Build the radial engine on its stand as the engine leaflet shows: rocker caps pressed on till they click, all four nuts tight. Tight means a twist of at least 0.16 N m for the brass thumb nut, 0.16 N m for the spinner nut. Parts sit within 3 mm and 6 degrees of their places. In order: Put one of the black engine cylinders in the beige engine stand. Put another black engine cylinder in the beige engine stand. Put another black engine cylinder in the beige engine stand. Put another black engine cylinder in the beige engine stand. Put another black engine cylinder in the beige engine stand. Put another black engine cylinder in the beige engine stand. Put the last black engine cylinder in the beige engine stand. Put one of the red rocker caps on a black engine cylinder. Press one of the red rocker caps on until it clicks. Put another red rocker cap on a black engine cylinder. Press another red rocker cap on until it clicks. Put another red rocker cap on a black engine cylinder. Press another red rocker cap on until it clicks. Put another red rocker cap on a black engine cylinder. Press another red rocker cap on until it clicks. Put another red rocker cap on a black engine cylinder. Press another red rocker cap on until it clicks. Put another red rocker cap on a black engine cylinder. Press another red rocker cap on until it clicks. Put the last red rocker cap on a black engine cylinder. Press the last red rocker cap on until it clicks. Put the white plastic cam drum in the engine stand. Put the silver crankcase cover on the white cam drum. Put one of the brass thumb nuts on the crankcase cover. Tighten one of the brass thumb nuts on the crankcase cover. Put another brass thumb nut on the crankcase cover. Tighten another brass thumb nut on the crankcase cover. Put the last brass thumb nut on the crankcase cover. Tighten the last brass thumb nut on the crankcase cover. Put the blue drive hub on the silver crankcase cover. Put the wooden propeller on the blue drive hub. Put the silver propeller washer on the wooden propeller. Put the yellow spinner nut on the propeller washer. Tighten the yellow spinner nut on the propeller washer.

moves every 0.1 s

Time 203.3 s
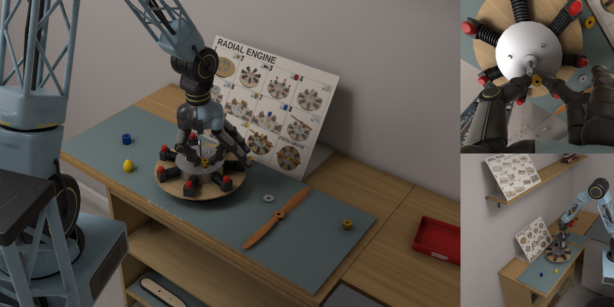C536 R486712529506600503600494494017t500478675i530605671m500518677r470608670e432551478

R500500500503545501500t500502499i500497502m500496498
R500500500502528501500t500501500i500501499m500498500r500500501
R500500500501506500500t500500499i500503498m500499500r500501499
R500500500499480499500t500499500m500500499
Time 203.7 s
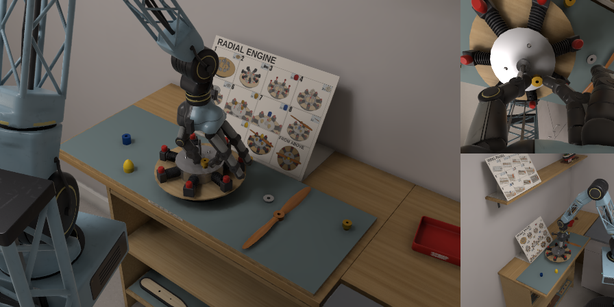C536 R486712529506600503594495465019t500477675i530606671m500519678r470607670e429552480

R500500500497460499500m500501500
R500500500497452499500t500499500
R500500500497451499500t500498500m500501500
R500500499497451499500t500498500
